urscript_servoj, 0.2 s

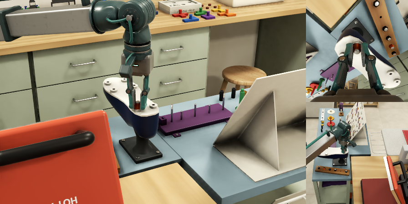R joints 49 100 238 238 0 -100 81, 650 -698 169, 0 0 -100, -77 64 0, 15. Torso joints 648. Base. Camera 215 -1620 667, 41 80 -44, 89 -46 1
servoj([0.8609, 1.7521, 0.238, 0.238, 0.0002, -1.7497, 1.4055])
rq_move(214)
set_torso([0.648])
set_base([0.000, 0.000, 0.0000])

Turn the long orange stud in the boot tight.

servoj([0.8609, 1.7521, 0.238, 0.238, 0.0001, -1.7497, 1.4142])
rq_move(187)
